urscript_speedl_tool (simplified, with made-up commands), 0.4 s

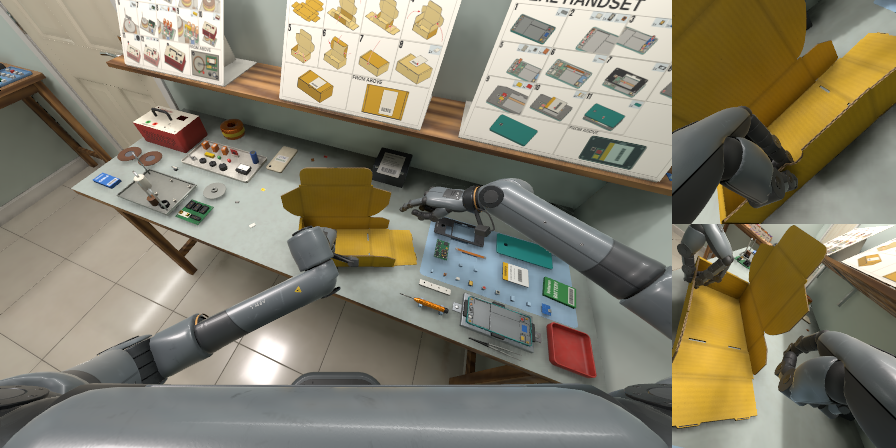R 250 569 430, -15 98 11, -80 -19 57, 0, tips 35 78 94, 29 110 121, 6 40 64, -13 38 60. L -23 620 334, -1 100 -7, -13 -7 -99, 0, tips 16 -36 123, 24 -50 125, 6 -48 123, -13 -46 120. Base. Head 0 54. Camera 1470, 0 81 58, 100 0 0

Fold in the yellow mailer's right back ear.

right: speedl(in_tool([-0.054, 0.099, 0.107, -0.14, 0.12, -0.55]), a=5)
right: rq_move(255)
right: set_thumb([0.000, 0.000, 0.000])
right: set_index([0.000, 0.000, 0.000])
right: set_middle([0.000, 0.000, 0.000])
right: set_ring([0.000, 0.000, 0.000])
left: speedl(in_tool([0.000, 0.000, 0.000, 0.00, 0.00, 0.00]), a=5)
left: rq_move(255)
left: set_thumb([0.000, 0.000, 0.000])
left: set_index([0.000, 0.000, 0.000])
left: set_middle([0.000, 0.000, 0.000])
left: set_ring([0.000, 0.000, 0.000])
set_base([0.000, 0.000, 0.000])
set_head([0.00, 0.00])
